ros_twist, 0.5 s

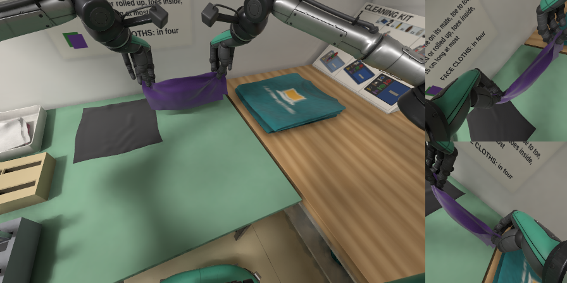R 645 -123 957, -1 5 -100, 95 30 0, 0, tips 15 43 122, 19 58 125, 4 57 124, -13 53 122, -28 54 109. L 633 75 957, -1 -5 -100, -99 15 0, 0, tips 12 -41 125, 21 -50 125, 2 -53 127, -13 -47 122, -28 -49 109. Base. Head -10 38. Camera 174 -15 1217, 63 -14 -76, -17 -98 4

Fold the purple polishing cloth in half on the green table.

right_twist: {linear: {x: 0.059, y: -0.057, z: -0.065}, angular: {x: 0.00, y: 0.00, z: 0.15}}
right_gripper: {position: 0.000}
right_thumb: {thumb_x: 0.000, thumb_y: 0.000, thumb_z: 0.000}
right_index: {index_x: 0.000, index_y: 0.000, index_z: 0.000}
right_middle: {middle_x: 0.000, middle_y: 0.000, middle_z: 0.000}
right_ring: {ring_x: 0.000, ring_y: 0.000, ring_z: 0.000}
right_little: {little_x: 0.000, little_y: 0.000, little_z: 0.000}
left_twist: {linear: {x: 0.026, y: -0.059, z: -0.065}, angular: {x: 0.01, y: -0.01, z: 0.21}}
left_gripper: {position: 0.000}
left_thumb: {thumb_x: 0.000, thumb_y: 0.000, thumb_z: 0.000}
left_index: {index_x: 0.000, index_y: 0.000, index_z: 0.000}
left_middle: {middle_x: 0.000, middle_y: 0.000, middle_z: 0.000}
left_ring: {ring_x: 0.000, ring_y: 0.000, ring_z: 0.000}
left_little: {little_x: 0.000, little_y: 0.000, little_z: 0.000}
cmd_vel: {linear: {x: 0.000, y: 0.000}, angular: {z: 0.000}}
head: {pan: 0.00, tilt: 0.00}
